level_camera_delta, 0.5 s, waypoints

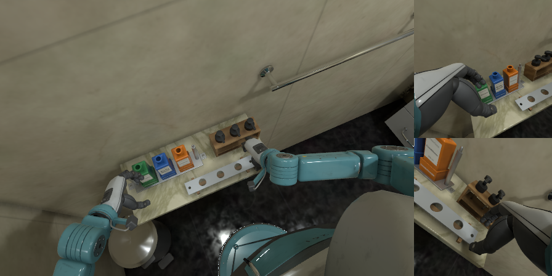R 92 802 270, -1 100 2, -38 -2 92, 57, tips 15 11 125, 21 83 125, 4 83 125. L -232 676 140, 40 90 18, 39 1 -92, 58, tips 15 -10 124, 21 -83 125, 4 -83 125. Base. Camera 859, -7 92 40, 100 7 0

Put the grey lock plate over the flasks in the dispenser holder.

R500500500500500500499t500500500i500500500m500500500 L582565509487500533501t500500500i500499500m500499500 B500500500
